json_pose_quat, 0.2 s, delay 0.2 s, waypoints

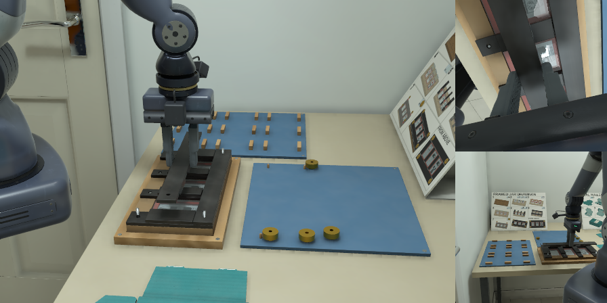R 346 -133 72, 0 0 -100, 81 -58 0, 29. Base. Camera -37 -962 480, 46 80 -40, 86 -50 -2
{"arm": {"position": [0.346, -0.133, 0.072], "rotation": [0.001, -0.890, -0.456, 0.000], "gripper": 0.029}, "base": [0.000, 0.000, 0.000]}

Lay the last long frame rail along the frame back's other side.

{"arm": {"position": [0.308, -0.105, 0.063], "rotation": [0.004, -0.893, -0.450, 0.001], "gripper": 0.023}, "base": [0.001, 0.000, 0.000]}
